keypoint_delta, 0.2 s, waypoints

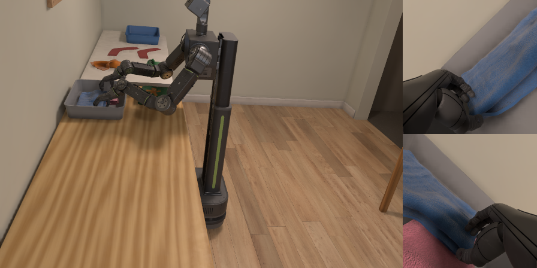R -514 903 2253, -18 98 -3, -98 -19 -12, 31, tips 12 18 104, 18 61 106, 4 61 105, -10 61 102, -23 63 92. L -490 922 2014, -22 98 -2, 97 22 12, 31, tips 12 -18 104, 18 -61 105, 3 -61 105, -11 -61 102, -23 -61 92. Base. Camera 964, 4 46 89, 100 -10 0

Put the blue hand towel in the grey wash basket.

R500490500518500503505503501t500495500i500504500m500504500r500505500l500505500 L503491501518501501501501499t500506501i500494500m500494500r500494500l500494500 B500500500
